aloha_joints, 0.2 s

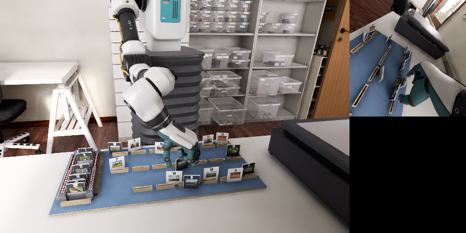R joints 37 0 64 35 -88 -69, 564 -127 88, 0 0 -100, 31 95 0, 35, tips 15 12 124, 15 81 125, 7 43 74, -10 40 66, -21 39 60. Torso joints 388. Base. Camera 1065 -333 460, -86 31 -39, 33 94 2
[0.654, -0.006, 1.119, 0.604, -1.536, -1.205, 0.37, 0.015, 0.012, 0.124, 0.015, 0.081, 0.125, 0.007, 0.043, 0.074, -0.010, 0.040, 0.066, -0.021, 0.039, 0.060, 0.388, 0.000, 0.000, 0.000]

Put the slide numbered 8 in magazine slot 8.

[0.707, -0.047, 1.013, 0.563, -1.464, -1.207, 0.37, 0.016, 0.012, 0.124, 0.015, 0.081, 0.125, 0.007, 0.043, 0.075, -0.010, 0.040, 0.065, -0.021, 0.039, 0.060, 0.388, 0.000, 0.000, 0.000]
